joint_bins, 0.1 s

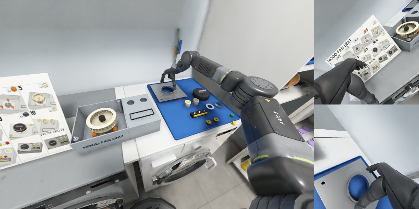R joints 102 44 -90 57 97 -58 -11, 689 -326 77, 1 0 -100, 92 39 1, 96, tips 15 -13 123, 24 106 124, 7 106 125, -10 40 66, -22 40 59. L joints 124 100 -75 124 97 -92 20, 332 421 204, 0 0 -100, -100 9 0, 96, tips 15 12 123, 21 -106 124, 4 -106 125, -13 -107 122, -28 -104 102. Torso joints 203. Base. Head -20 35. Camera 143 -30 444, 69 -28 -67, -34 -94 5

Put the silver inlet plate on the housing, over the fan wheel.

126 128 128 129 127 130 128 255 128 128 128 128 128 128 128 128 128 128 128 128 128 128 128 128 128 128 128 128 128 128 255 128 128 128 128 128 128 128 128 128 128 128 128 128 128 128 128 128 128 128 128 128
